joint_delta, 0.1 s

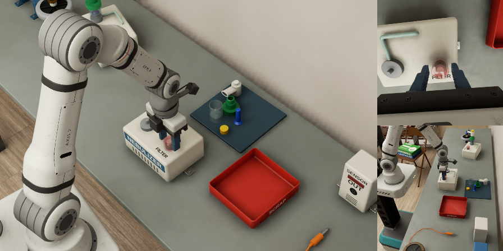R joints -16 20 129 0 32 10, 442 112 932, 0 0 -100, 12 -99 0, 44. Torso joints 518. Base. Camera -69 -832 2229, 34 56 -76, 82 -57 -5

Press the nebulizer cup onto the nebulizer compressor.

R499472471501557500508
